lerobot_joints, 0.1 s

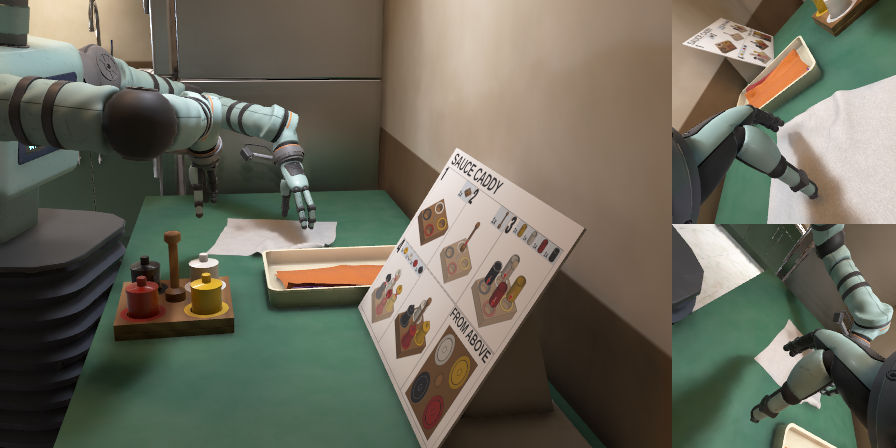R joints 92 32 -80 113 97 -54 17, 339 102 121, 0 0 -100, -12 99 0, 81, tips 13 -10 103, 18 87 105, 3 89 105. L joints 33 71 -32 108 101 -61 -5, 478 271 52, 1 -1 -100, -60 80 -2, 81, tips 13 11 103, 18 -89 104, 4 -90 105. Torso joints 220. Base. Camera 733 -1150 483, -11 95 -29, 99 12 1
{"right_j1.pos": 91.9, "right_j2.pos": 32.5, "right_j3.pos": -79.8, "right_j4.pos": 112.8, "right_j5.pos": 97.1, "right_j6.pos": -53.8, "right_j7.pos": 17.1, "right_grip.pos": 100, "right_thumb_x.pos": 12.8, "right_thumb_y.pos": -10.4, "right_thumb_z.pos": 103.2, "right_index_x.pos": 17.8, "right_index_y.pos": 87.5, "right_index_z.pos": 104.8, "right_middle_x.pos": 3.1, "right_middle_y.pos": 89.4, "right_middle_z.pos": 105.3, "left_j1.pos": 33.4, "left_j2.pos": 71.0, "left_j3.pos": -31.7, "left_j4.pos": 108.2, "left_j5.pos": 101.0, "left_j6.pos": -60.6, "left_j7.pos": -4.6, "left_grip.pos": 100, "left_thumb_x.pos": 13.3, "left_thumb_y.pos": 10.7, "left_thumb_z.pos": 103.2, "left_index_x.pos": 18.1, "left_index_y.pos": -88.7, "left_index_z.pos": 104.4, "left_middle_x.pos": 3.8, "left_middle_y.pos": -89.8, "left_middle_z.pos": 105.0, "t1.pos": 220.1, "forward.pos": 0.0, "left.pos": 0.0, "turn_left.pos": 0.0}

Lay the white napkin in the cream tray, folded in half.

{"right_j1.pos": 92.2, "right_j2.pos": 29.0, "right_j3.pos": -80.3, "right_j4.pos": 110.0, "right_j5.pos": 95.0, "right_j6.pos": -53.4, "right_j7.pos": 19.2, "right_grip.pos": 100, "right_thumb_x.pos": 12.7, "right_thumb_y.pos": -10.0, "right_thumb_z.pos": 103.6, "right_index_x.pos": 17.8, "right_index_y.pos": 89.1, "right_index_z.pos": 104.5, "right_middle_x.pos": 3.1, "right_middle_y.pos": 88.9, "right_middle_z.pos": 105.2, "left_j1.pos": 35.5, "left_j2.pos": 69.7, "left_j3.pos": -31.5, "left_j4.pos": 102.3, "left_j5.pos": 109.9, "left_j6.pos": -65.3, "left_j7.pos": -16.5, "left_grip.pos": 100, "left_thumb_x.pos": 13.1, "left_thumb_y.pos": 10.7, "left_thumb_z.pos": 103.5, "left_index_x.pos": 18.1, "left_index_y.pos": -88.8, "left_index_z.pos": 104.5, "left_middle_x.pos": 3.8, "left_middle_y.pos": -90.0, "left_middle_z.pos": 105.0, "t1.pos": 220.1, "forward.pos": 0.0, "left.pos": 0.0, "turn_left.pos": 0.0}
